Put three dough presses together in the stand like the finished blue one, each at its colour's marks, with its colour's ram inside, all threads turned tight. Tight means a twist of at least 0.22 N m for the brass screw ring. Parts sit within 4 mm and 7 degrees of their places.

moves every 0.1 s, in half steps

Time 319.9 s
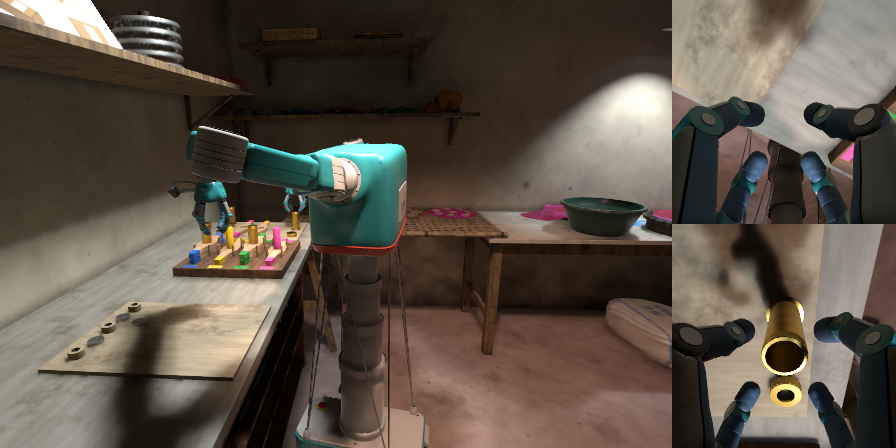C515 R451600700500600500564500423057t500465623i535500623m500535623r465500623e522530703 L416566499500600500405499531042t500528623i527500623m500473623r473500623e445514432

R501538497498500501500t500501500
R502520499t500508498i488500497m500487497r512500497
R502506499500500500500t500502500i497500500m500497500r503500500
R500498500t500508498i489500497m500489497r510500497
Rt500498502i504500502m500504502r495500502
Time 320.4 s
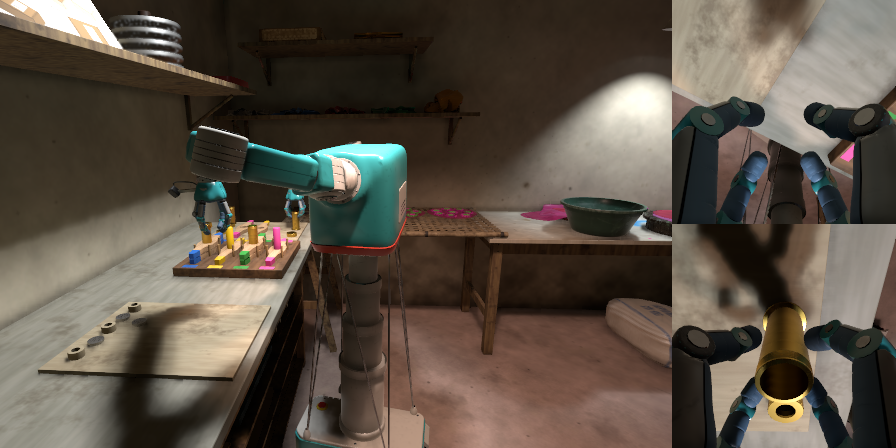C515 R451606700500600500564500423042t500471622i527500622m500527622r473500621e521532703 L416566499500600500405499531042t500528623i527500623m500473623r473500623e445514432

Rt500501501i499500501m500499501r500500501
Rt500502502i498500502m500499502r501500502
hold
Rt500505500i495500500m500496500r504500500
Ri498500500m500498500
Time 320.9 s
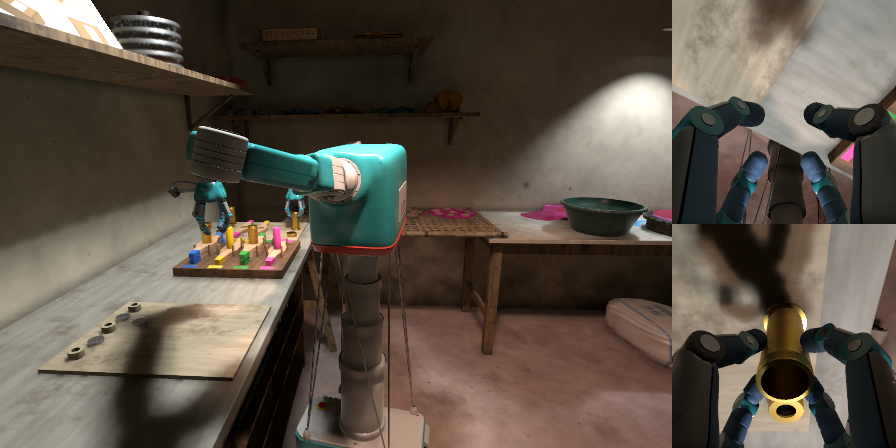C515 R451606700500600500564500423035t500476623i524500624m500524623r475500623e521532703 L416566499500600500405499531042t500528623i527500623m500473623r473500623e445514432

Rt500505498i492500497m500493498r506500498
Rt500508496i487500494m500488495r512500495
Rt500505497i492500496m500493497r506500497
Rt500506498i491500497m500492497r508500497
R502496499t500510496i485500493m500486494r514500494
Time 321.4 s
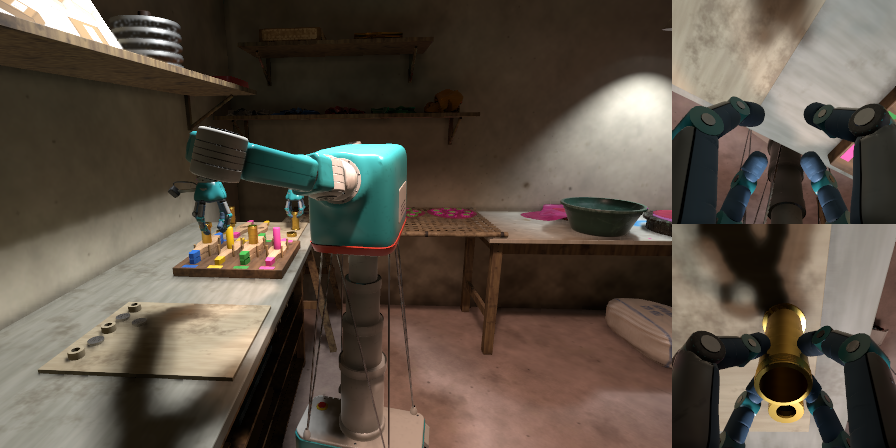C515 R451606700500600500564500423030t500478622i522500622m500521622r478500622e521532703 L416566499500600500405499531042t500528623i527500623m500473623r473500623e445514432

R502492499t500514494i479500490m500481490r519500491
R501472497m500481490
R497448492
R487432469i481500490m500482491
R474428443i480500489m500481490r519500490e479474495
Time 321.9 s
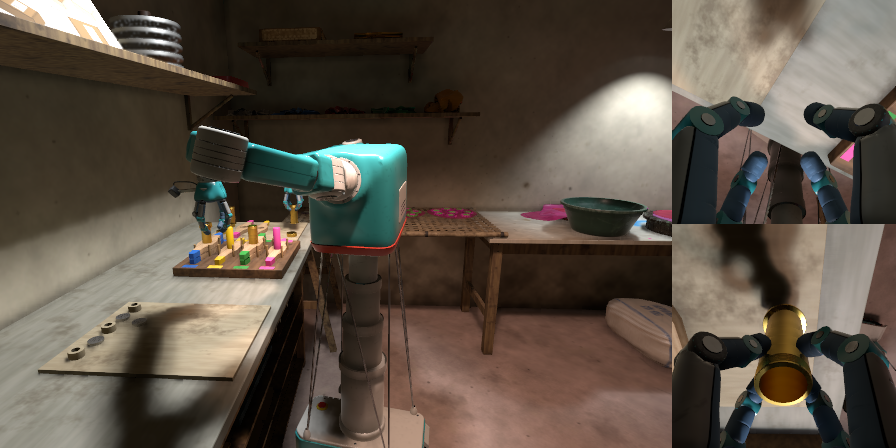C515 R449595696500600500564500423028t500479622i521500622m500521622r479500622e521529702 L417566499500600500405499531042t500528623i527500623m500473623r473500623e445514432

R463444424t500515492i477500487m500479488r522500488e459490493
R459464413t500517491i475500486m500476487r524500487e448506491
R458474409t500518491i474500485m500475486r525500486e440506487
R457476407t500518490m500475485r525500485e432504481
R455474408i473500484
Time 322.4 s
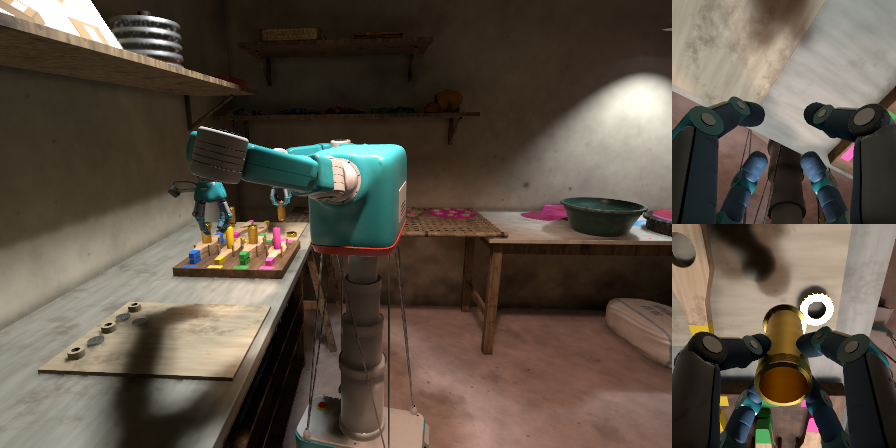C515 R437587671500600500564500423028t500479622i521500622m500520621r479500621e506528699 L416566499500600500405499531042t500528623i527500623m500473623r473500623e445514432

R455474408
R457474407
R457474407
R457474407t500518490m500474484r526500484
R458474409
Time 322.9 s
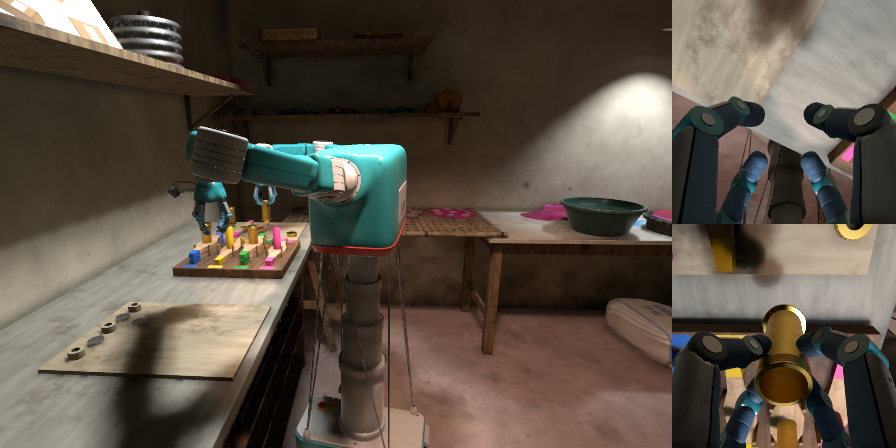C515 R424581646500600500564500423027t500479622i521500622m500520621r480500621e485529689 L416566499500600500405499531042t500528623i527500623m500473623r473500623e445514432

R458474409
R457474407
R457474407
R458474409
R458474409
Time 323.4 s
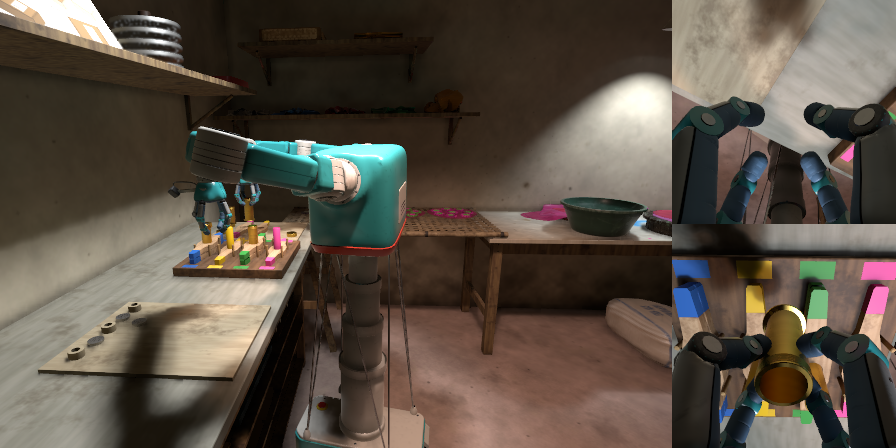C515 R412575620500600500564500423027t500479622i521500622m500520621r480500621e467528671 L416566499500600500405499531042t500528623i527500623m500473623r473500623e445514432

R457474407
R457474407
R458474411
R466478427
R477484447
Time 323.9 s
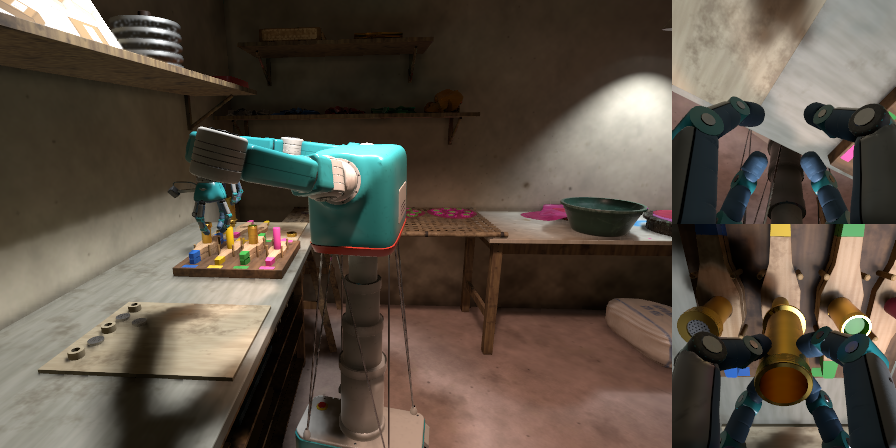C515 R400569597500600500564500423027t500479622i521500622m500520621r480500621e455524646 L416567499500600500405499531042t500528623i527500623m500473623r473500623e445514432

R490490472
hold
hold
hold
hold
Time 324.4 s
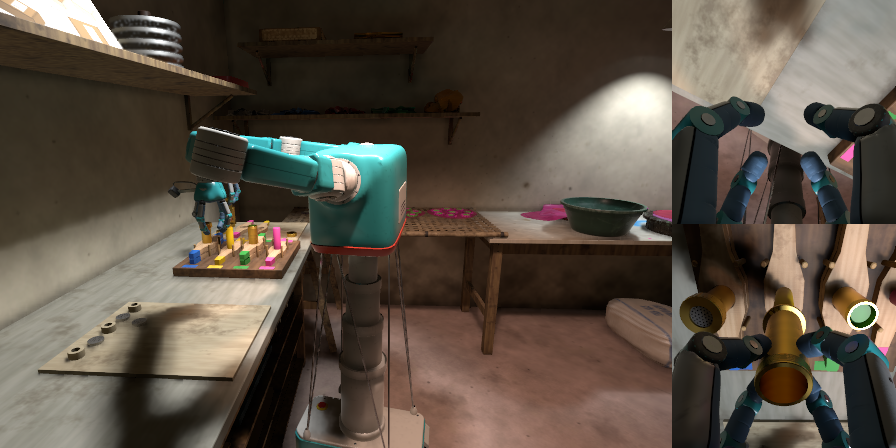C515 R400569595500600500564500423027t500479622i521500622m500520621r480500621e454523642 L416566499500600500405500531042t500528623i527500623m500473623r473500623e445514432

R501510502
R499524504502500499500
R501526502
R502520499
R502516499
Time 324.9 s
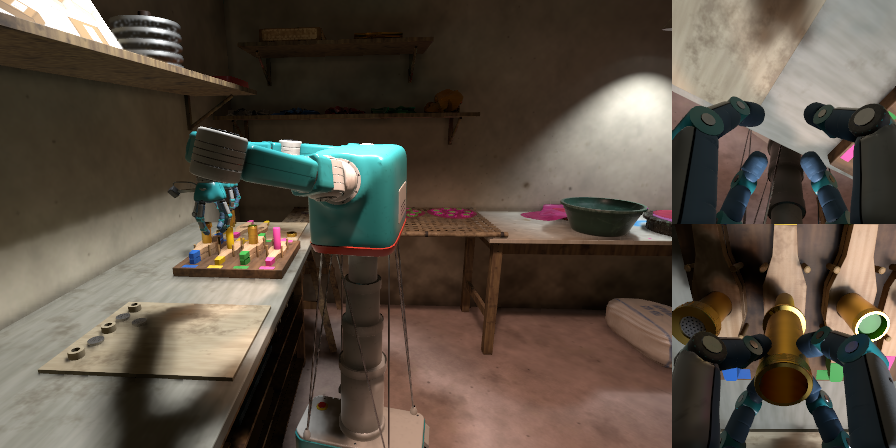C515 R399575596500600500564500423027t500479622i521500622m500520621r480500621e454526643 L416566499500600500405500531042t500528623i527500623m500473623r473500623e445514432

R502518499
R502528499
R502540499
R502546499
R502550499
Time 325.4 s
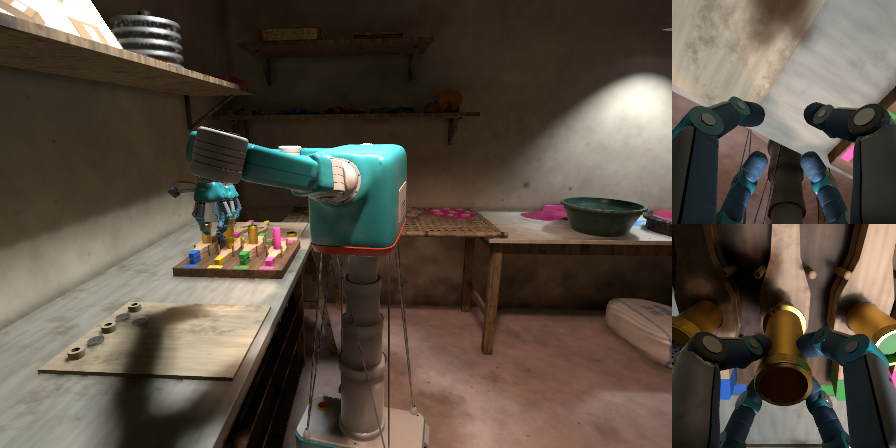C515 R399586596500600500564500423027t500479622i521500622m500520621r480500621e454532643 L416566499500600500405499531042t500528623i527500623m500473623r473500623e445514432

R502548499
R500544500
R500530500
R502516499
hold
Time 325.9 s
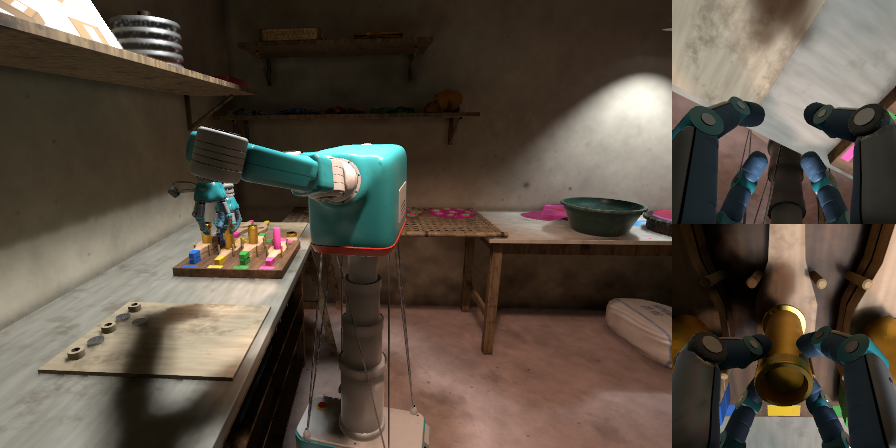C515 R399596596500600500564500423027t500479622i521500622m500520621r480500621e454537643 L416566499500600500405499531042t500528623i527500623m500473623r473500623e445514432

R503498501
Ri472499483m500473484r526499484
hold
R502500499t500514493i478499489m500479489r521499489
Rt500505498i492500497m500492497r508500497
Rt500499500i501500500m500501500r499500500
Rt500498500i502500500m500502500r498500500
Rt500497500i503500500m500503500r497500500
Rt500496500i503500500m500504500r497500500
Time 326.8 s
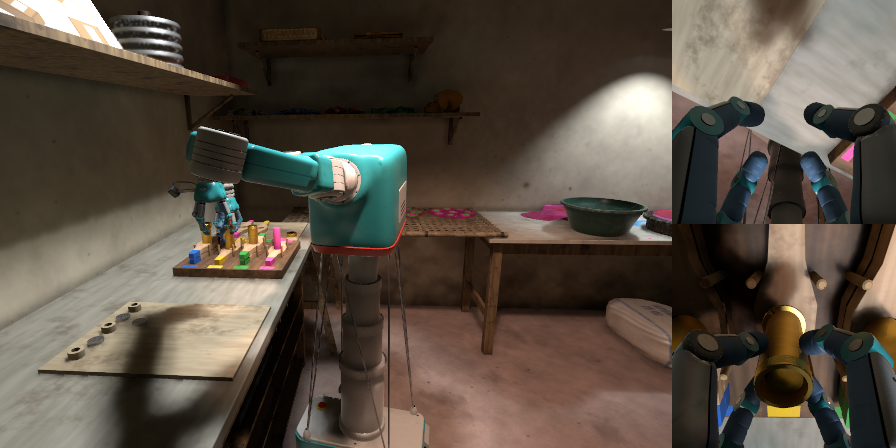C515 R399596596500600500564500423034t500476622i524500622m500523622r476500621e454537643 L416567499500600500405500531042t500528623i527500623m500473623r473500623e445514432

Rt500495501i506500501m500506501r495500501
Rr495500501
Rt500497500m500504501r496500501
Rt500498500i502500500r497500501
R503492501
R503470503i501500500
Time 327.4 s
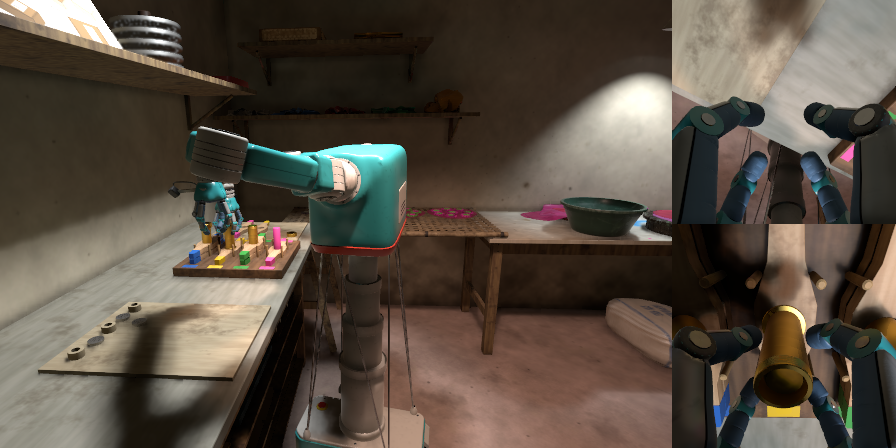C515 R399596596500600500564500423045t500470623i529500623m500529623r471500623e454537643 L416566499500600500405499531042t500528623i527500623m500473623r473500623e445514432

R502450512t500495500i505500500m500505500r495500500
R506452542t500487500i513500500m500514500r487500500
R510470577t500480500i521500500m500521500r479500500
R511498598t500480500i521500500m500521500r479500500
R510520602
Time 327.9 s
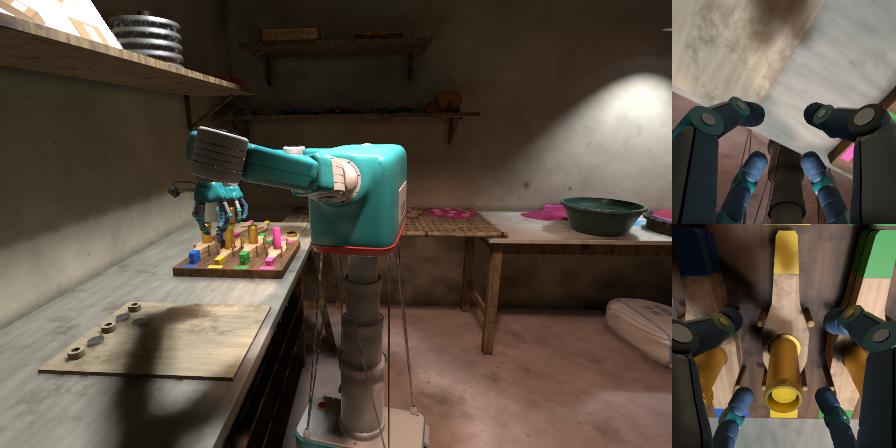C515 R401588611500600500564500423083t500451623i548500624m500548623r452500624e458533655 L416566499500600500405499531042t500528623i527500623m500473623r473500623e445514432

R510526602
R511528604
R512528602
R510528602
R510526602500498500500
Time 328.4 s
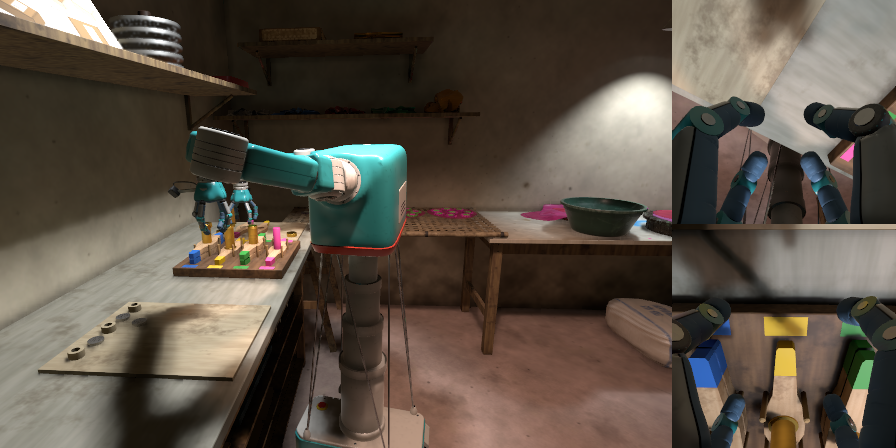C515 R403596639500600500564500423096t500445623i555500623m500555623r445500623e468537672 L416566499500600500405499531042t500528623i527500623m500473623r473500623e445514432

R511526604
R510526602
R510528602
R512528602
R512528602
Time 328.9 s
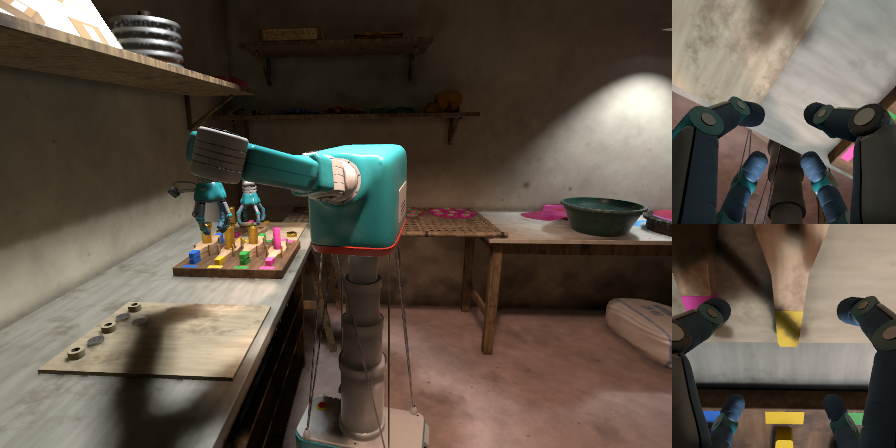C515 R406605668500600500565500424096t500445623i555500623m500555623r445500623e476541681 L416566499500600500405499531042t500528623i527500623m500473623r473500623e445514432

R510526602
R509526599
R507522582
R508516559
R504506530
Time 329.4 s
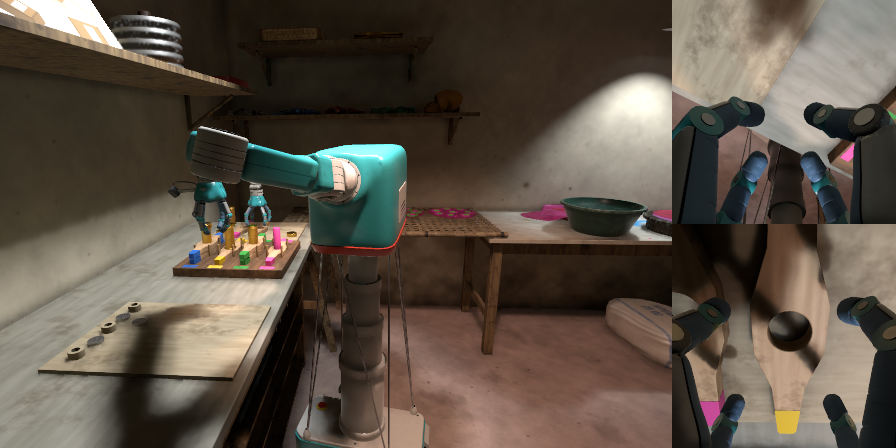C515 R408612692501600500565500424096t500445623i555500623m500555623r445500623e479544683 L416566499500600500405499531042t500528623i527500623m500473623r473500623e445514432

hold
hold
hold
R506514498
R509532497498500501500
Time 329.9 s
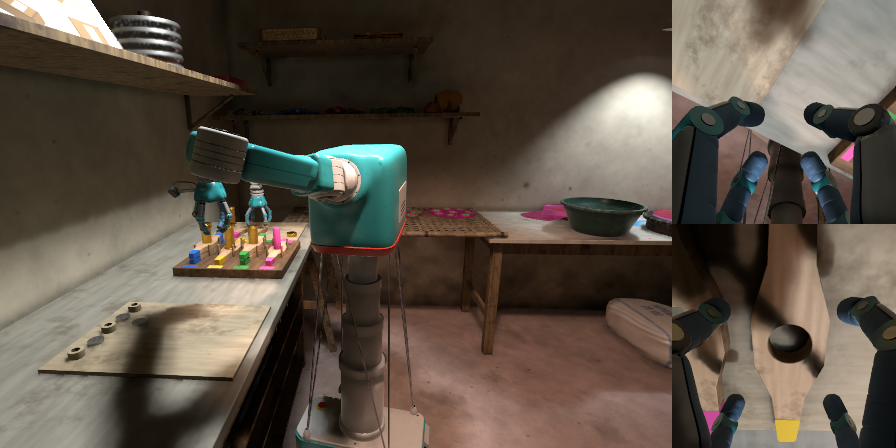C515 R409613693500600501565500424096t500445623i555500623m500555623r445500623e479545683 L416566499500600500405499531042t500528623i527500623m500473623r473500623e445514432

R508540497
R501536497
R502520499
R502504499
R502498499501500502500
